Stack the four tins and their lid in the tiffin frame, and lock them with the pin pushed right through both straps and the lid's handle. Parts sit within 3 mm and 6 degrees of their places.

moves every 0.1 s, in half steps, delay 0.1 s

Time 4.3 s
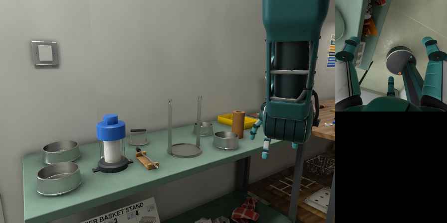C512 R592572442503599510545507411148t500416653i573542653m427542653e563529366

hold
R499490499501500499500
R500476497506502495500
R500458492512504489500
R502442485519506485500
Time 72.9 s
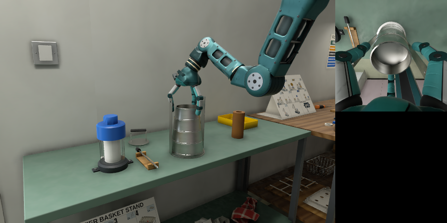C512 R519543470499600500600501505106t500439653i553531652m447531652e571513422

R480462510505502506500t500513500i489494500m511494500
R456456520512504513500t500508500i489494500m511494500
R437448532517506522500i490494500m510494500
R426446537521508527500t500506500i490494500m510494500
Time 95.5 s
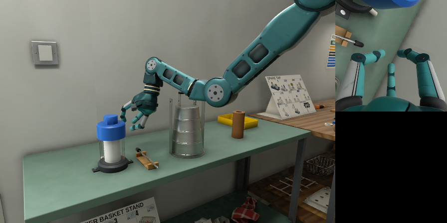C512 R462558469441575531455438564035t500475652i522513652m477513652e541522427

R488488505529474493500
R491488505527474492500
R491488505528472489500
R490488504526472487500
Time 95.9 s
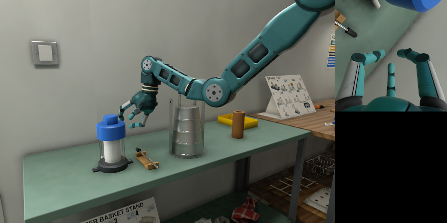C512 R461556470439572533443431544035t500475652i522513652m477513652e540522426

R488488505526474487500
R490488504525474486500
R493488504525472486500
R494488503524472484500
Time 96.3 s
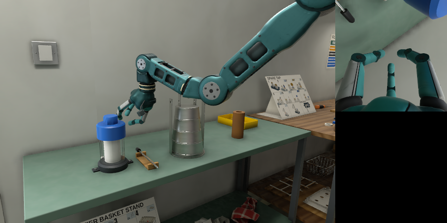C512 R458553471439571534429432516035t500475652i522513652m477513652e536520424

R494490503522472483500
R494492503521472481500
R496494501521472481500
R496494501521472481500
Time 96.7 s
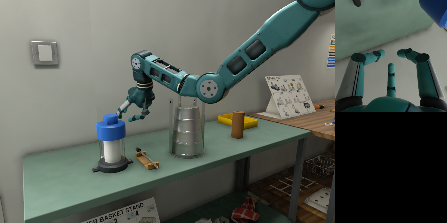C512 R457552472441573533421439493035t500475652i522513652m477513652e534518423

R497494500520472480500
R500494500518470478500
R501496499517470480500
R501498499515470481500
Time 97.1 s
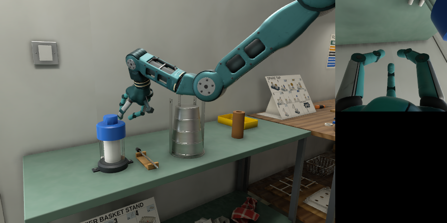C512 R457551472445577532417453468035t500475652i522513652m477513652e532517422

R503500497515470481500
R503500497515470478500
R504502496514470480500
R504504496514470480500
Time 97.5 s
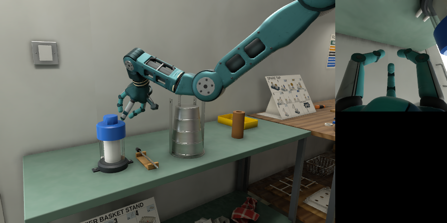C512 R458551471451582528422472444035t500475652i522513652m477513652e531516420

R506506497511468479500
R507506496511468479500
R509506498511468479500
R509508495510468481500
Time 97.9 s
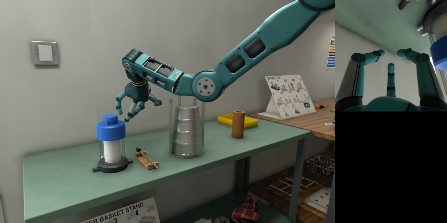C512 R459552470456586525432486428035t500475652i522513652m477513652e531517419

R509508495508466479500
R509508495507466481500
R509508495507466481500
R509510495505466482500
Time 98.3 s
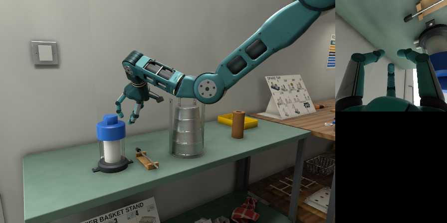C512 R461554469465591520453501412035t500475652i522513652m477513652e532519418

R510512493504466480500
R512514495504466480500
R512514495502466482500
R512514495502464482500
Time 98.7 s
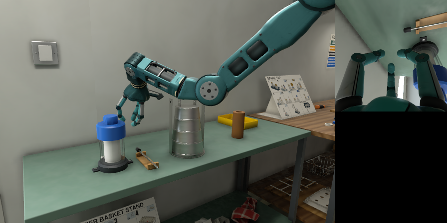C512 R463556468474595515477509403035t500475652i522513652m477513652e534520418

R510516493501464483500
R512518492501464483500
R512520492499464484500
R513522494499464484500
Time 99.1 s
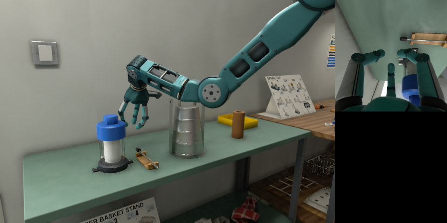C512 R466560466483598510503511401035t500475652i522513652m477513652e536522418

R513524494497464484500
R513528494497464484500
R513532494495464486500
R513538494494466487500
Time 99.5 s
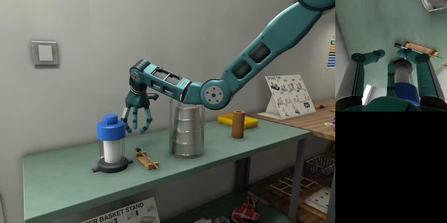C512 R469565465492600505530507405035t500475652i522513652m477513652e538523419

R512544495494470487500
R509544495495480491500
R504538496499488496500
R501524499
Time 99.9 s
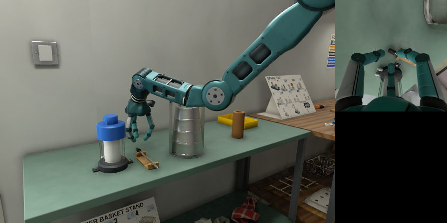C512 R471574463500600500547500412035t500475652i522513652m477513652e539524420

R500510500500498500500
hold
hold
hold
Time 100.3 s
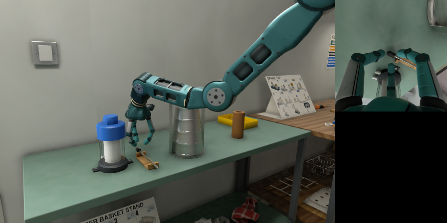C512 R471576464500600500548500412035t500475652i522513652m477513652e539524420

R496508496
R495518491
R493526493
R496528496
R499526499
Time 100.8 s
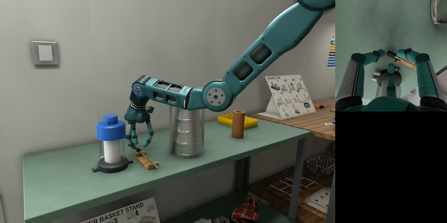C512 R470579462500600500548500412035t500475652i522513652m477513652e539524419

R500524500
R500516500
hold
hold
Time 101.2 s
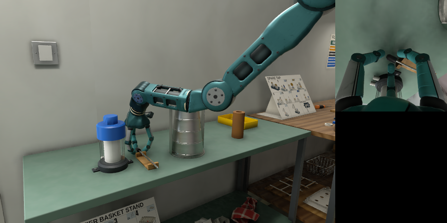C512 R470584462500600500548500412035t500475652i522513652m477513652e539524419

Rt500503500i498499500m502499500
Rt500505500i496498500m504498500
Rt500505500i496497500
Rt500505500i496497500m504498500
Rt500505500i496497500m504498500
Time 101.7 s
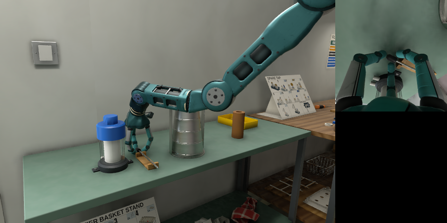C512 R470584462500600500548500412026t500480652i519511653m480511652e539524419

Rt500505500i496497500m504498500
Rt500505500i495497500m504498500
Rt500505500i495497500m504498500
Rt500501500i499500500m501499500
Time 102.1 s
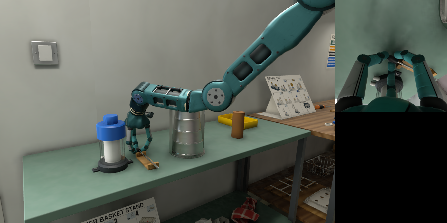C512 R470584462500600500548500412017t500485653i515508653m484509652e539524419

Rt500503498i495497497m504498498
Rt500506496i491495494m508495495
Rt500508495i489494493m511494494
Rt500507497
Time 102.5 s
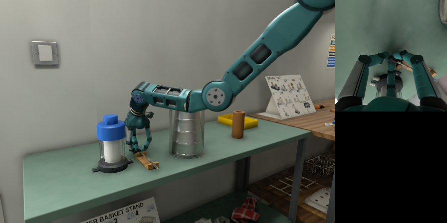C512 R470584462500600500548500412014t500486652i513508652m485509652e539524419

Ri490494495
hold
hold
R500486500t500505498i492495496m508495496
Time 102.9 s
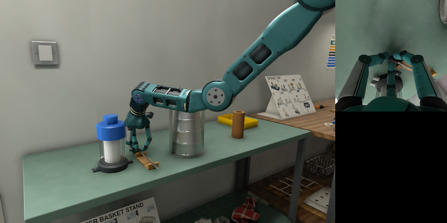C512 R470584462500600500548500412013t500487652i513507652m485508652e539524419

R500470500t500504498i493496497m507496497
R500452500
R501438501
R507416505501504501500
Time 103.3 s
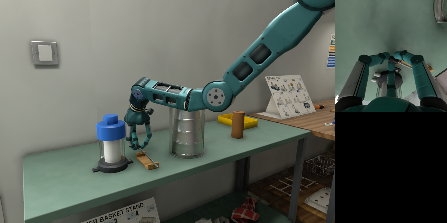C512 R470579462500600500548500412013t500487652i513508652m485509652e539524419

R514398506504508502500
R522390510507512505500i491496496m508496496
R528388513510516505500t500504498i490495495m509495495
R537390518510518505500t500505498i489495494m511495494
